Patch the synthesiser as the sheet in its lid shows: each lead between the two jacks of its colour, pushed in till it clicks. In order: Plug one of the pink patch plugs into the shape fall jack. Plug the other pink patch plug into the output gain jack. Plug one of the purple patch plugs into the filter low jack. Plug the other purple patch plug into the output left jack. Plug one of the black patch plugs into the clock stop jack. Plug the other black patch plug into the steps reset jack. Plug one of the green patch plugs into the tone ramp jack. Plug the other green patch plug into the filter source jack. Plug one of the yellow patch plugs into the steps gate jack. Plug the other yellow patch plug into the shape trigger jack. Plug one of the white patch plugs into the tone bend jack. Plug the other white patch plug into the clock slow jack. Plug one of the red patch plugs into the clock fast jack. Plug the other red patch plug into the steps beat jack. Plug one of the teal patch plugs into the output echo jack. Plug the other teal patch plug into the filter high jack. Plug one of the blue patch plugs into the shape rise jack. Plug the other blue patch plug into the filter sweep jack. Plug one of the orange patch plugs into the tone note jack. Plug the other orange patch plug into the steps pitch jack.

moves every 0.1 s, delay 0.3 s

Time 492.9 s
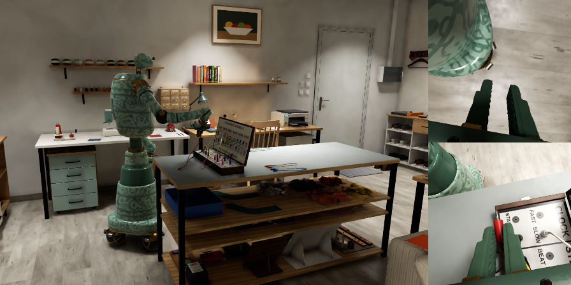C512 R476613843475586544587500550010e419575809 L349720977481598494471500596020e319606976

R507504507486479485500e501505505
R507504507488479484500
R506504507489478482500
R506505507490479481500
R506505506491479480500
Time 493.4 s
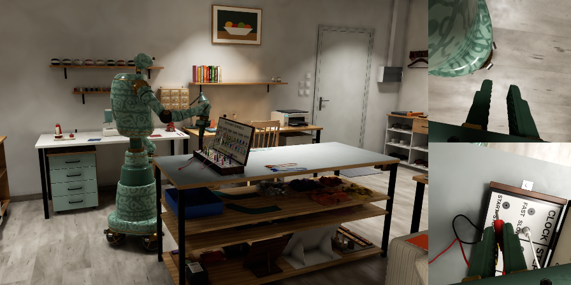C512 R479616847490599508559500581010e421578813 L349720977481598494471500596020e318607976

R507506506493479480500
R507506505494479479500
R507507506496478479500
R507508506498478478500
R507509506500478478500
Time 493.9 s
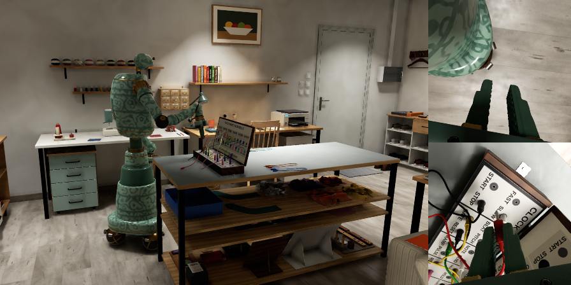C512 R483620851527596495522499598010e410587814 L349720977481598494471500596020e318607976

R506511505502478478500
R506514505504479479500
R506517505505480480500
R504519503504485485500
R502519501503491491500
